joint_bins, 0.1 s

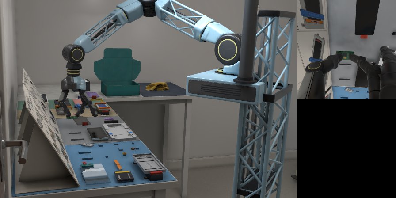R joints 8 63 51 93 -60 54 -163, 714 313 883, 1 0 -100, -65 -76 -1, 20, tips 0 -23 176, 30 99 175, 0 20 178, -30 99 175. Torso joints 570. Base. Camera -504 1652 1336, 50 -84 -21, -85 -52 3

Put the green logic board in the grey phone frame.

126 123 129 139 126 124 139 8 128 128 128 128 128 128 128 128 128 128 128 128 128 128 128 128
